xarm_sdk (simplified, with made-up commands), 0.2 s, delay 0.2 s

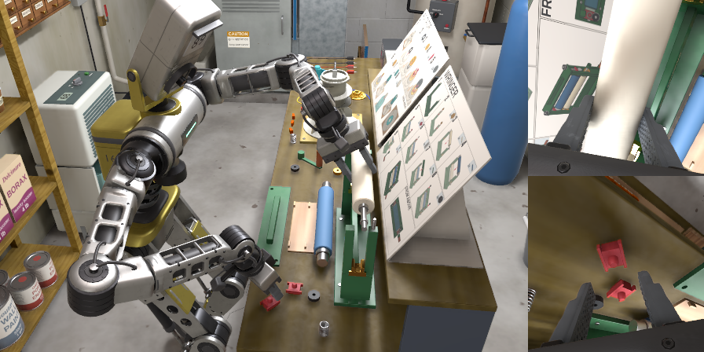R 363 -248 63, 25 32 -91, -78 62 0, 48. L 548 -32 268, 52 4 -85, -85 -7 -52, 47. Base. Camera 551 -1046 949, -19 80 -57, 98 21 -3
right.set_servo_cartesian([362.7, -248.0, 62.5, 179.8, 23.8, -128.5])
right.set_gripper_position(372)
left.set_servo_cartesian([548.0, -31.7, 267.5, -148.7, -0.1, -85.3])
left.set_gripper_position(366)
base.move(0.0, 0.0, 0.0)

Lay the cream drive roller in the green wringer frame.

right.set_servo_cartesian([362.2, -247.9, 62.8, 179.9, 23.9, -128.5])
left.set_servo_cartesian([546.5, -31.9, 212.5, -148.3, 0.1, -85.3])
left.set_gripper_position(295)
